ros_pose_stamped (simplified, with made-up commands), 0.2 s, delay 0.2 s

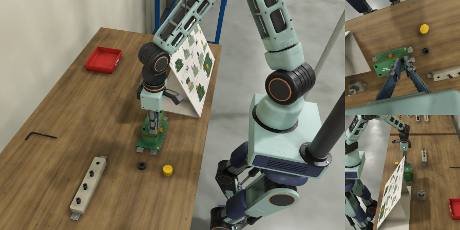R 423 92 102, 1 0 -100, 1 100 0, 12. Base. Camera 254 703 822, 12 -68 -72, -98 -21 3
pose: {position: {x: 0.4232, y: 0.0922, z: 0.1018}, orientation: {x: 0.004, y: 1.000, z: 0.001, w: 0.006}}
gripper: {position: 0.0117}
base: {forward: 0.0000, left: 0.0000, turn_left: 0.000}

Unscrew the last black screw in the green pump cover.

pose: {position: {x: 0.4232, y: 0.0935, z: 0.1028}, orientation: {x: -0.006, y: 1.000, z: 0.001, w: 0.005}}
gripper: {position: 0.0219}
base: {forward: -0.0001, left: -0.0001, turn_left: 0.000}
